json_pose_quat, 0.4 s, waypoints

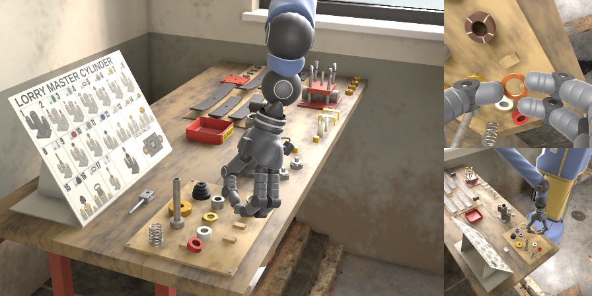R 756 136 51, 26 16 -95, -56 83 -2, 17, tips 0 -26 159, 15 16 160, -15 11 160. Base. Camera 775 1106 629, 2 -91 -41, -100 -3 2
{"arm": {"position": [0.756, 0.136, 0.051], "rotation": [0.151, -0.291, 0.944, 0.038], "gripper": 0.017, "thumb": [0.000, -0.026, 0.159], "index": [0.015, 0.016, 0.160], "middle": [-0.015, 0.011, 0.160]}, "base": [0.000, 0.000, 0.000]}

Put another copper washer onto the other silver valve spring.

{"arm": {"position": [0.748, -0.014, 0.103], "rotation": [0.053, -0.471, 0.880, 0.003], "gripper": 0.003, "thumb": [0.000, -0.023, 0.158], "index": [0.015, 0.014, 0.159], "middle": [-0.015, 0.009, 0.160]}}
